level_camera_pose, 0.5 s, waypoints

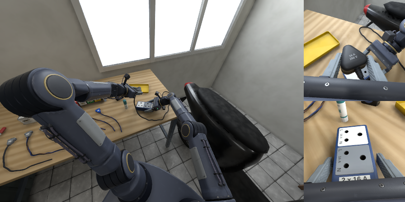R -38 652 566, -83 54 12, 15 1 99, 90. L -96 474 560, 53 57 63, 71 10 -69, 50. Camera 672, 0 72 70, 100 0 0
R490663391417554512515501599090 L476619390553557563571510431050

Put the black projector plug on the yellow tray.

R493659391417554512515501599106 L476619390553557563571510431041
